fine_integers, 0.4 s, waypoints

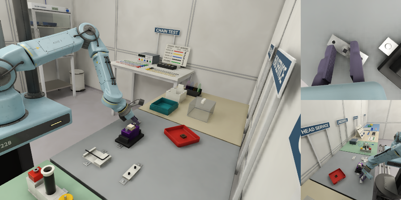R 389 439 25, 44 51 -74, 75 -66 0, 26. Camera 824 -240 498, -44 81 -39, 85 51 10
38884,43883,2457,-24379,-11044,-9473,2566

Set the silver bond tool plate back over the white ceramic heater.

38947,44014,2325,-24372,-11047,-9470,0
